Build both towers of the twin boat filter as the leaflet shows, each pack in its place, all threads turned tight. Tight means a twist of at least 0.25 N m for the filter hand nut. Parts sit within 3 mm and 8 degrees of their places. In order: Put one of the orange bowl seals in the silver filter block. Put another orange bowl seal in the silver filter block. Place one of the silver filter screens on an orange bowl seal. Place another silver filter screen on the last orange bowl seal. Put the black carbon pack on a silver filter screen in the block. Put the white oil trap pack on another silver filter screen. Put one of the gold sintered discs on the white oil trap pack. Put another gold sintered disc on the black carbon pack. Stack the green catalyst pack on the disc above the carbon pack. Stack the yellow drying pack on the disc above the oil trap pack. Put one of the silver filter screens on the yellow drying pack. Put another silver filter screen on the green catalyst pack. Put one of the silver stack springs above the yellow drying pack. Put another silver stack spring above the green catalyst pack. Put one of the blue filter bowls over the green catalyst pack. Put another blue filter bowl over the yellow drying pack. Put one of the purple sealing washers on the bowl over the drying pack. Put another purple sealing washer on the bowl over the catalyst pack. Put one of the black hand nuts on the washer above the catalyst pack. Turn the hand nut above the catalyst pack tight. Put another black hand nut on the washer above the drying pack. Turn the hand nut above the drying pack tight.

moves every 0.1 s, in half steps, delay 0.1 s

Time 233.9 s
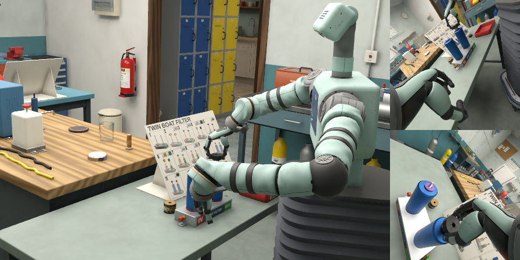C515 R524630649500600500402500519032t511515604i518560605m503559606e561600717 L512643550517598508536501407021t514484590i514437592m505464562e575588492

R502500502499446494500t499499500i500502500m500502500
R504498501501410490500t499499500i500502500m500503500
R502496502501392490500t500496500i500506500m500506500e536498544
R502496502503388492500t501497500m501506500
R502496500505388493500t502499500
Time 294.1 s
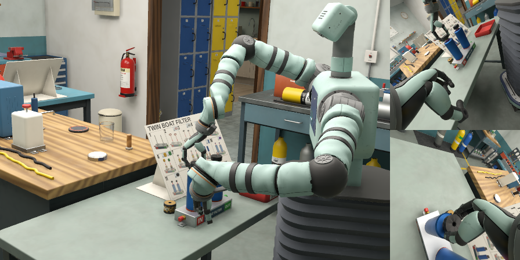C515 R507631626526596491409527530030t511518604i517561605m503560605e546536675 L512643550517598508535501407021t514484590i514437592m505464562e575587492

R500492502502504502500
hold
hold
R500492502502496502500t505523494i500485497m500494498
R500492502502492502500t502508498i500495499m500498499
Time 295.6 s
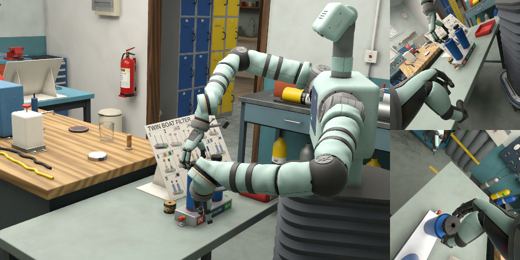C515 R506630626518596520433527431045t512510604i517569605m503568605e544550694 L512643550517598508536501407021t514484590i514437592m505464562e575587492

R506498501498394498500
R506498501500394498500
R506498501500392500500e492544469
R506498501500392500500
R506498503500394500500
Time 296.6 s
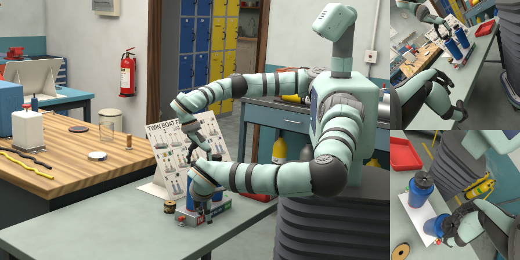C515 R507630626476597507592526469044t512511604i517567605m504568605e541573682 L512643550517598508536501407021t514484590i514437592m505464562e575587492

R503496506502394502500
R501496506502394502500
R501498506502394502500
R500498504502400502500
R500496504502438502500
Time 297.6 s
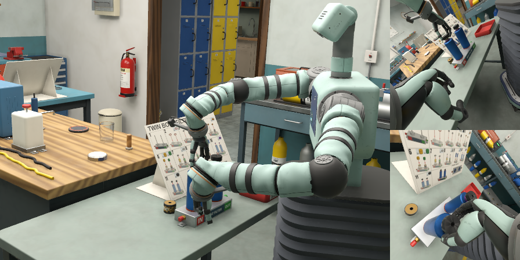C515 R507630626486597479555525580044t512511604i517567605m504568605e542575675 L512643550517598508536501407021t514484590i514437592m505464562e575587492

R502498502500508500500t500506500i500494500m500494500
R502496502500510502500t501509499i500495499m500498499
R504496501500518502500t502520495i499488497m500497498
R504496501500552500500t504530491i499481495m500492497
R504496500498588500500
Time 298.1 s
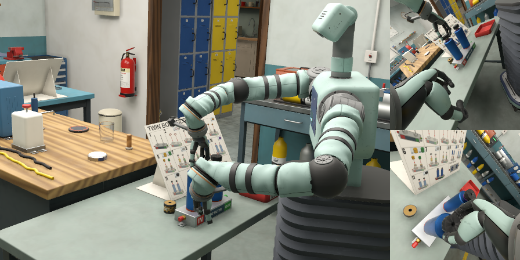C515 R507630626483597481561526575034t512516604i518563605m504562605e542575675 L512643550517598508536501407021t514484590i514437592m505464562e575587492

R506496499500604500500t504530490i499480494m500490497
R506494499500606500500i499479494
R506494499500606500500
R506494499498608500500
R504494498498608500500e501490540
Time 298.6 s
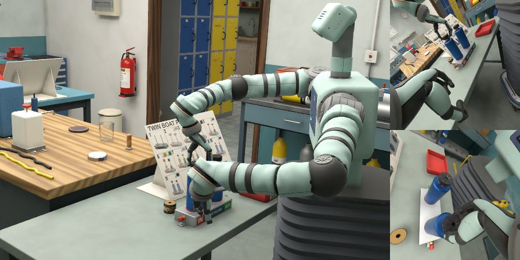C515 R506631626474596502596526496031t511518604i518562605m503561604e541573678 L512643550517598508536501407021t514484590i514437592m505464562e575587492

R504494498498606498500
R502494498498606500500
R502494498498608500500t506530489i499481495m501491498
R502494498498606500500e505472542
R500494498498606500500
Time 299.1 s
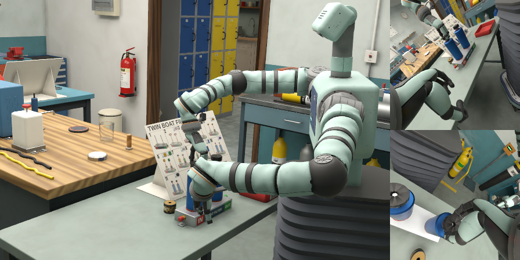C515 R506631626487596524546527416030t511518604i518561605m503560604e542569691 L512643550517598508535501407021t514484590i514437592m505464562e575587492

R500492500496606500500
R500492500496606500500e506442513
R500492500498606500500
R500492500498606500500
R500492500498606502500
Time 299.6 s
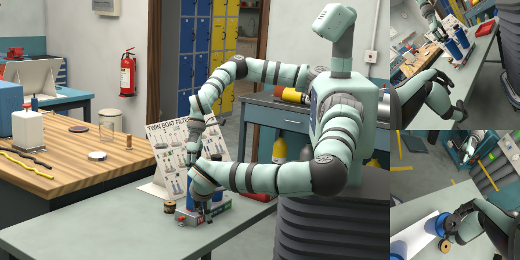C515 R506631627513596524453527416030t511518604i517561605m504559605e544555696 L512643550517598508536501407021t514484590i514437592m505464562e575588492

R500492502498606502500
R500492502498606502500
R500492502500606502500t507530489i500480494m500492497
R500492504502606502500e511458424
R500492504502600504500
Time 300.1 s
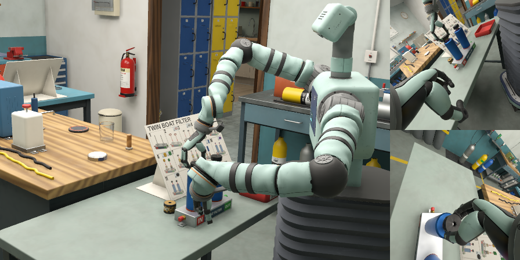C515 R507631627527596501404527494029t510519604i518561605m504560605e545539682 L512643550517598508536501407021t514484590i514437592m505464562e575588492

R500492502502562504500
R500492502502522502500t508529489
hold
hold
R500492500500496502500t506522493i498485496m500494498
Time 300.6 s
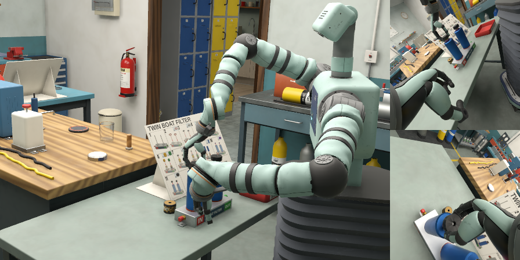C515 R507631627524596489412527540029t511519604i519561605m504560605e547535672 L512643550517598508536501407021t514484590i514437592m505464562e575587492

R498492500500492502500t501508498i499495499m500498499
R498492500502490502500t499500500i501500500m500501500
R500492500502480502500t499499500i501501500m500501500
R500494498500446502500t500499500i501501500m500502500
R502494498500410500500t500499500i500502500m500502500
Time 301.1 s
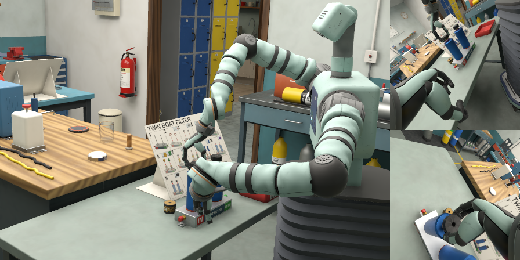C515 R506631626525597491409526532035t510515604i519563605m503562606e547535674 L512643550517598508536501407021t514484590i514437592m505464562e575587492

R502494500500394500500t500495500i500505500m500505500
R502496500500390500500t501495500i499505500m500505499
R504498500500390500500t501497500
R504498500500390500500i499500500m500501500
R504498500498390500500t501501500i499498500
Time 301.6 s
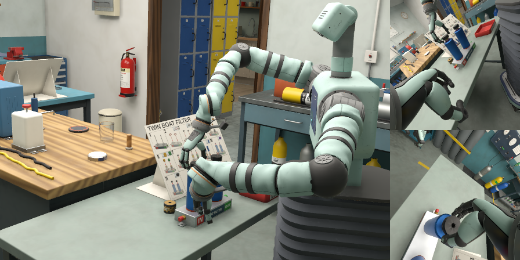C515 R506630626522596516421527445045t512511604i518569605m503568605e544546691 L512643550517598508536501407021t514484590i514437592m505464562e575587492

R504498500498392500500m500499500
R504498501500392500500i500499500
R506498503500390500500
R508498501500390500500e492544469
R508498501500392500500e490530455
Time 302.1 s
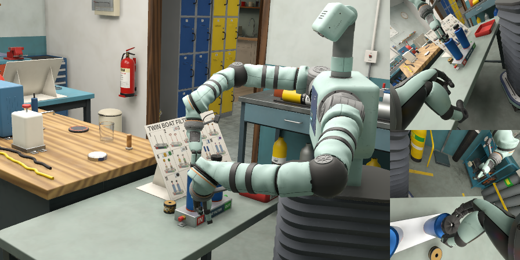C515 R506630626498596526508526404043t512511604i518567605m503567605e543565696 L512643550517598508536501407021t514484590i514437592m505464562e575587492

R506498503500392500500e492526449
R506498503502390500500
R506498503502392500500
R505496505502392502500
R503496506502392502500
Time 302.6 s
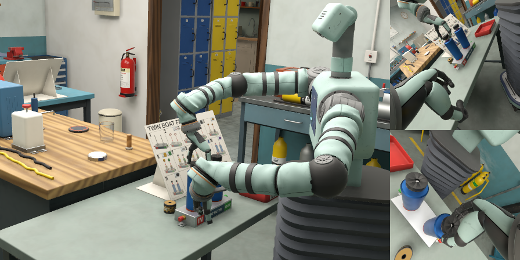C515 R507630626477597511587525457043t512511604i518567605m503567605e541572683 L512643550517598508536501407021t514484590i514437592m505464562e575587492

R503496506502390502500e501500458
R503498506502390502500
R501498506502392502500
R501496506502392502500
R501496506500400502500
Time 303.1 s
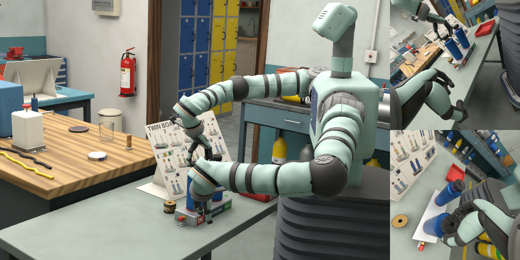C515 R507631626479597485581525553043t512511604i518567605m503567605e541573675 L512643550517598508535501407021t514484590i514437592m505464562e575587492

R500496504500438502500
hold
R502498502502498502500
hold
Rt500503500i500497500m500497500
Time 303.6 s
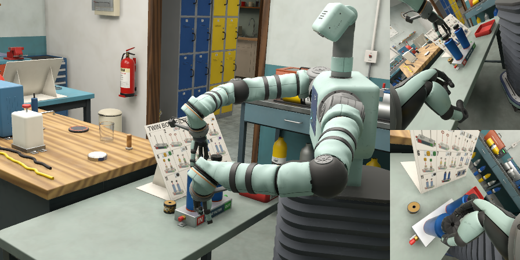C515 R507630626488597478546526585043t512511604i518567605m503567605e542576676 L512643550517598508535501407021t514484590i514437592m505464562e575587492

R502496502500502500500t500508500i500492500m500492500
R502496502500506500500t500503500i500496500m500497500
R504498501500510500500t501508499i500495499m500499499
R504498501498520502500t502519496i499488497m500496498
R504496500498554502500t503530491i499482495m500492498
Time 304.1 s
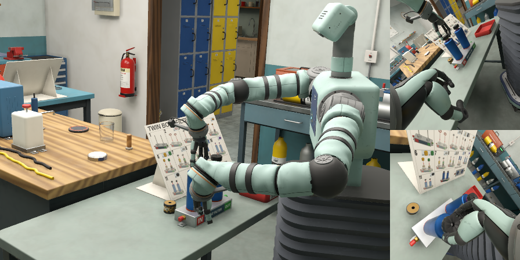C515 R507630626487597478550525583036t512515604i518563605m503563605e542575675 L512643550517598508536501407021t514484590i514437592m505464562e575587492

R504496500500590500500i499482495
R506496499500606500500t504530490i499479494m501490498
R506494499500608500500
R506494499498608500500
R504494500498608500500m500491497
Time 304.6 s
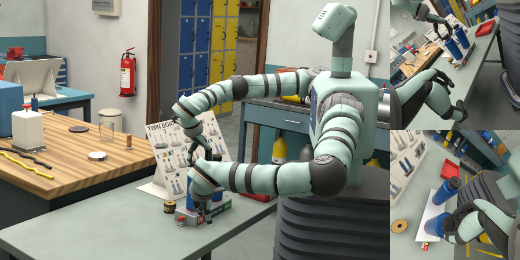C515 R506631626474597495594526523031t511517604i518562605m504561605e541572676 L512643550517598508536501407021t514484590i514437592m505464562e575587492

R504494500498608500500e499490538
R504494498498608500500
R502494498498608500500
R502494500498608500500
R502494500498608500500e505474544
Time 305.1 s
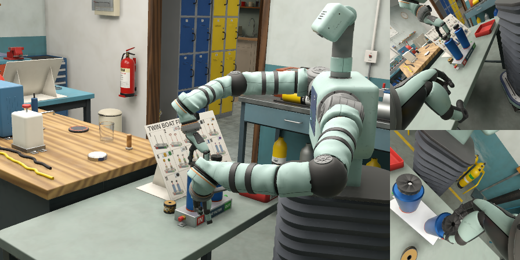C515 R506631626481596519567527431031t511517604i518561605m503561605e542570687 L512643550517598508535501407021t514484590i514437592m505464562e575587492

R500494500498608500500t506530489
R500494500498608500500
R500494500498608500500e506444513
R502494500498608502500
R502494502498608502500
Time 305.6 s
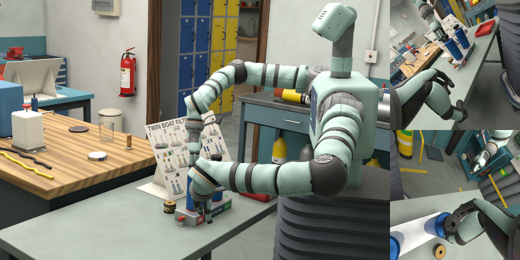C515 R506631626507596526475527407031t512517604i518561605m503561605e543559696 L512643550517598508535501407021t514484590i514437592m505464562e575587492

R502494502498608502500
R502494502498608502500e507428443
R502494502500608502500
R502494502500610502500
R502494504500610502500
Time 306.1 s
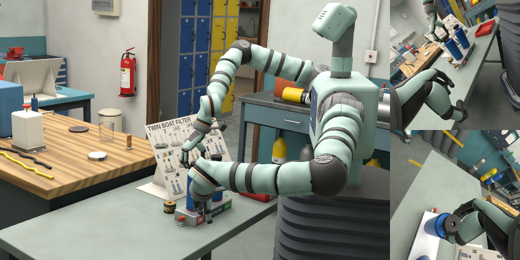C515 R506631627526596507407527474031t511518604i518561605m503561605e545540685 L512643550517598508535501407021t514484590i514437592m505464562e575587492

R502494504500600502500
R502494502502562502500
R500494502502522502500
hold
hold
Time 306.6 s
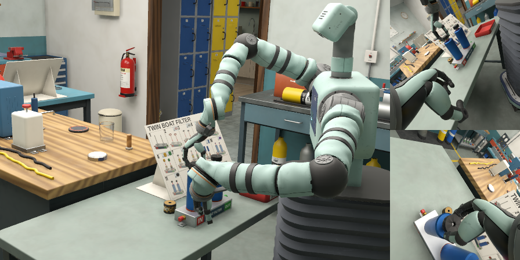C515 R506631627524596489412526540031t511518604i518561605m503561605e547535672 L512643550517598508536501407021t514484590i514437592m505464562e575588492

R500494500502496502500t505523493i499485496m500493498
R500494500502492502500t502508498i500495499m500498499
R502494500500488500500t499500500i500501500m500501500
R502494500500480500500t499499500i500501500
R502496498502446502500t500499500i500501500m500502500
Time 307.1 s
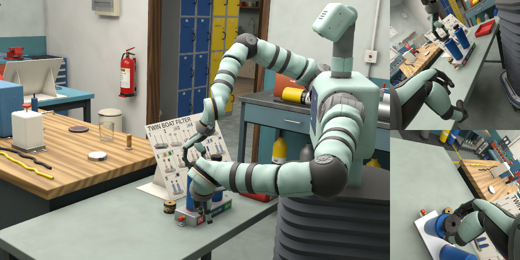C515 R506631627524596490411526536034t512516604i518563605m503562605e547535673 L512643550517598508535501407021t514484590i514437592m505464562e575588492

R502496498502410500500t500499500i500501500m500502500e491524558
R502496500500394500500t500495500i500504500m500505500
R504496501498392500500t501495500i500505500m501505500
R504498500498392500500i500503500m501503500
R504498500500392500500t501500500i500500501m501500500
